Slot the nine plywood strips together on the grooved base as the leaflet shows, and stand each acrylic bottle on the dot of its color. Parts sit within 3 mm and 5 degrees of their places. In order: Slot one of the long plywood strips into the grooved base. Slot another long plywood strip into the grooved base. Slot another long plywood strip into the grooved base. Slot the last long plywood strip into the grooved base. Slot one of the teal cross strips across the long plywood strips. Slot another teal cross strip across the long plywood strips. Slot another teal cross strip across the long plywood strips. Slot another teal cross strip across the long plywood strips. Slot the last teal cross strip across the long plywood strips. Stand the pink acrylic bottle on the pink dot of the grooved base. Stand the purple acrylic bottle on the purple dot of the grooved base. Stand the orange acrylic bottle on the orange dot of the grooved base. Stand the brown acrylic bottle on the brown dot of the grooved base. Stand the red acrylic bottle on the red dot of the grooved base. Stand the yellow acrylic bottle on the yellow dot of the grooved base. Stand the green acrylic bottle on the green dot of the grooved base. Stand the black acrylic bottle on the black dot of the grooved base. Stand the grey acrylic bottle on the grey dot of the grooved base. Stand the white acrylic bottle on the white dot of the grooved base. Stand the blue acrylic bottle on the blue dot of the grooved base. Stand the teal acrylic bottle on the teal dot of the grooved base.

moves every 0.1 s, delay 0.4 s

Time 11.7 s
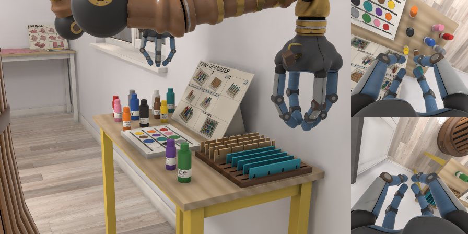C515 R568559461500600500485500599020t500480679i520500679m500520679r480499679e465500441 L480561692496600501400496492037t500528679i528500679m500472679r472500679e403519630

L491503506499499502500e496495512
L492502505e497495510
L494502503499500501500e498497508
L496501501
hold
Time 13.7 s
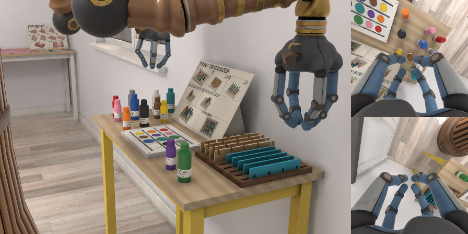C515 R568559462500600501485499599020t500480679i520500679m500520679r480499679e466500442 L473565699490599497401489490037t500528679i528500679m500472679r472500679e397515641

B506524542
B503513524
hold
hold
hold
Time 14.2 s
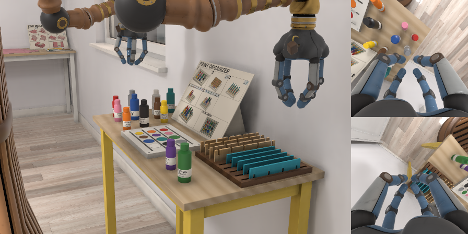C515 R578559514500600500468500595020t500480679i520500679m500520679r480499679e481500474 L443566730490599495404489473037t500528679i528500679m500472679r472500679e379515659

hold
hold
hold
hold
hold
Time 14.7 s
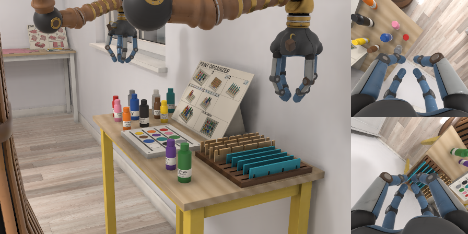C515 R579559522500600501464499593020t500480679i520500679m500520679r480499679e484500481 L435564733491599495405490469037t500528679i528500679m500472679r472500679e374515661

hold
hold
hold
hold
R499499501
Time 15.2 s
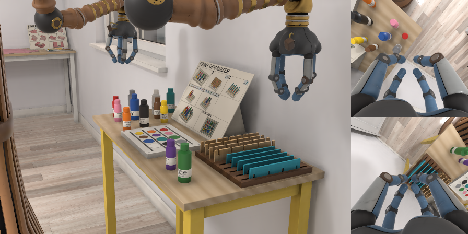C515 R579559525500600500464500593020t500480679i520500679m500520679r480499679e484500482 L435565736491599494405489469037t500528679i528500679m500472679r472500679e374515662

Re503501501 Le501502504
hold
Re504503500 Le501504504
L499498499
Re504504501 Le501505505
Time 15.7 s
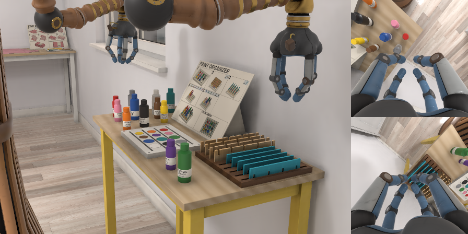C515 R579559524500600500464500593020t500480679i520500679m500520679r480499679e484500482 L435565735491599495405489469037t500528679i528500679m500472679r472500679e374515662

Re504505500 Le501505506
Re505506500 Le498505508
R499498499e505505500 L500498500e490501515
Re505506500 Le485500519
Re505506500 Le484499519
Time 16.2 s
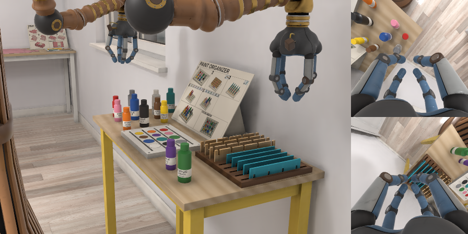C515 R579559524500600500464500593020t500480679i520500679m500520679r480499679e484502481 L435565735491599495405489469037t500528679i528500679m500472679r472500679e374517663

Re505506500 L498499499e486499519
Re506506500 Le487499519
Re506507500 Le488499518
Re506507500 L499499499e489499518
Re506507500 Le491500517
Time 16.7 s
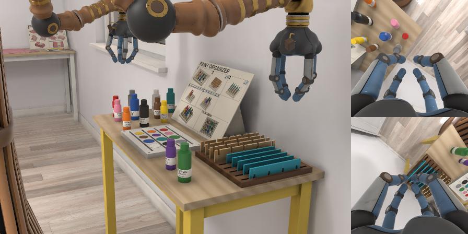C515 R579559524500600500464500593020t500480679i520500679m500520679r480499679e485507481 L435565735490599495405489469037t500528679i528500679m500472679r472500679e368519669

Re506507500 Le492500516
Re506507501 Le492499516
Re506507501 Le493500515
Re506507500 Le494500515
Re506507500 Le495500514
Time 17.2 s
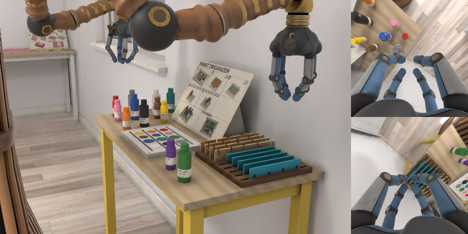C515 R579558524500600500464500593020t500480679i520500679m500520679r480499679e487512480 L435565735490599495405489469037t500528679i528500679m500472679r472500679e361520678

Re506507501 Le496500513
Re506506501 Le496500513
Re506506500 Le497500512
Re506505500 Le497500511
R499500499e505505501 Le498500510
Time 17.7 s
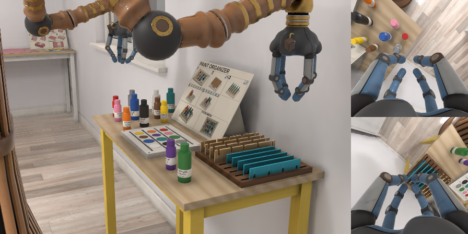C515 R579558524500600500464500593020t500480679i520500679m500520679r480499679e488517479 L435565735490599495405489469037t500528679i528500679m500472679r472500679e356520685

Re505505501 Le498500509
Re505505501 Le499501509
L499500499
Re504503501 Le500500507
hold
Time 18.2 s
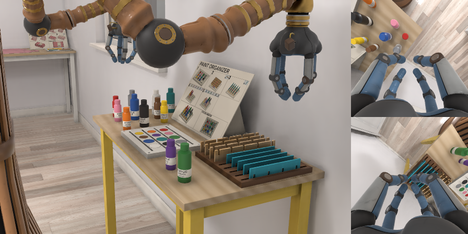C515 R579558524500600500464500593020t500480679i520500679m500520679r480499679e490521479 L435565735490599495405489469037t500528679i528500679m500472679r472500679e353521690

Re504503501 Le500500507
hold
Re504502500 Le501501505
hold
hold
